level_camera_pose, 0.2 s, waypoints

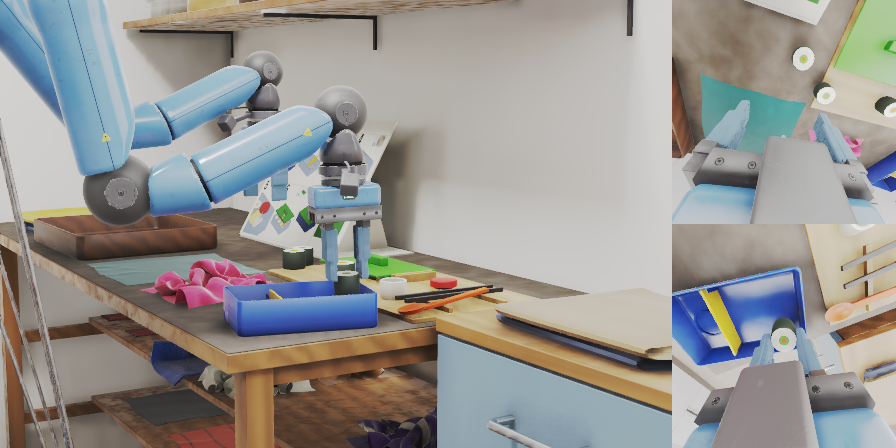R 14 265 1528, 3 100 1, 96 -4 27, 34. L -135 203 2031, 0 100 0, 56 0 -83, 94. Base. Camera 344, 0 13 99, 100 1 0
R503566632503600501596496527034 L466551758500600500556500417094 B500500500

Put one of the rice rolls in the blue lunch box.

R503569631501600500596500527033
